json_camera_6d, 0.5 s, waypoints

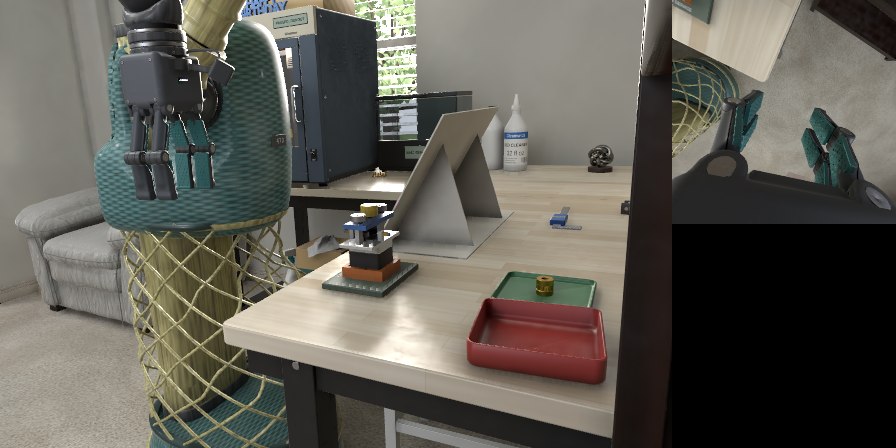R -195 -52 617, 6 97 23, -35 24 -91, 64. Camera 1054, -6 -97 -23
{"arm": {"position": [-0.195, -0.052, 0.617], "rotation": [0.935, 0.028, -0.354, -0.350, 0.237, -0.906], "gripper": 0.064}}

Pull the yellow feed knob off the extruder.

{"arm": {"position": [-0.092, -0.077, 0.698], "rotation": [0.972, -0.110, 0.209, 0.228, 0.210, -0.951], "gripper": 0.040}}
